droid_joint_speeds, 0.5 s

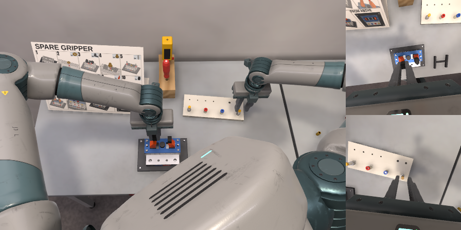R joints 60 65 -92 110 66 -67 67, 476 -403 73, 1 0 -100, -29 -96 0, 30. L joints 87 10 -115 115 76 -68 -87, 430 -22 159, 0 0 -100, -28 -96 0, 14. Torso joints 930. Base. Camera 72 36 1053, 42 -15 -90, -31 -95 1

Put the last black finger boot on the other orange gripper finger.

[0.00, -0.01, 0.00, 0.00, 0.00, 0.00, 0.01, 0.76, 0.00, 0.00, -0.01, 0.00, 0.00, 0.00, -0.01, 0.93, 0.000, 0.000, 0.000, 0.000]
